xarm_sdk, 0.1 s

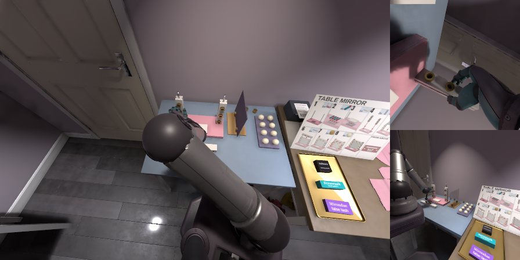R 456 447 131, 93 28 -25, -29 96 0, 30, tips 15 24 124, 23 69 126, 6 69 126, -10 43 56, -22 41 51. Base. Camera 5 181 745, 49 19 -85, 36 -93 0
arm.set_servo_cartesian([455.8, 447.0, 131.0, -179.3, 75.7, -162.4])
arm.set_gripper_position(263)
arm.move_thumb(15.2, 24.3, 124.4)
arm.move_index(22.6, 69.1, 125.8)
arm.move_middle(5.5, 69.0, 125.6)
arm.move_ring(-9.9, 42.9, 55.6)
arm.move_little(-21.7, 41.5, 50.8)
base.move(0.0, 0.0, 0.0)

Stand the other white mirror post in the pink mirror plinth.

arm.set_servo_cartesian([456.5, 447.9, 126.2, -179.7, 75.7, -162.7])
arm.set_gripper_position(132)
arm.move_thumb(19.1, 59.2, 111.3)
arm.move_index(20.8, 48.8, 119.5)
arm.move_middle(5.2, 51.2, 118.3)
arm.move_ring(-10.0, 43.1, 55.2)
arm.move_little(-21.3, 41.5, 50.9)
base.move(0.1, 0.1, 0.0)
